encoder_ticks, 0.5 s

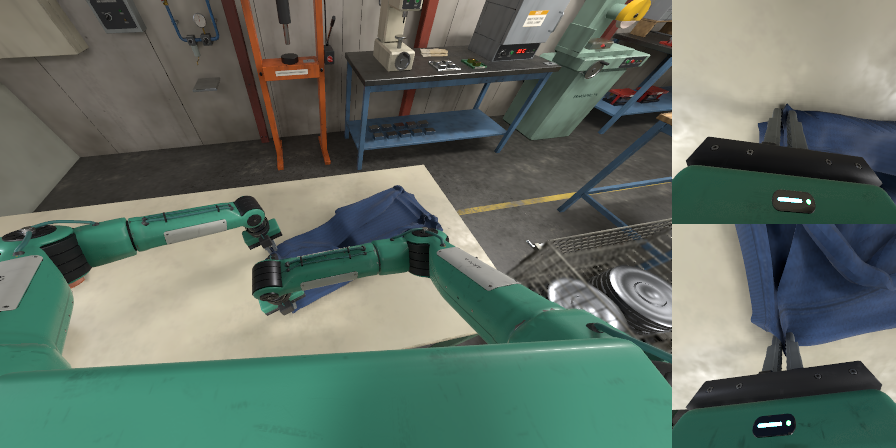R joints 54 0 -96 97 52 -94 76, 360 121 816, 4 -8 -100, 40 -91 9, 7. L joints 66 42 -95 96 71 -67 81, 567 204 817, 3 -9 -100, 41 -91 9, 10. Torso joints 714. Base. Head -3 52. Camera 130 -2 1499, 62 -3 -79, -5 -100 0
2668,2048,954,3156,2645,974,2911,7,2802,2529,971,3135,2852,1291,2975,10,714,0,0,2048,2015,2635

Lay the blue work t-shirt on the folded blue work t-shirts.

2667,2048,952,3155,2643,977,2908,4,2801,2526,970,3132,2849,1290,2976,4,714,0,0,2048,2014,2634
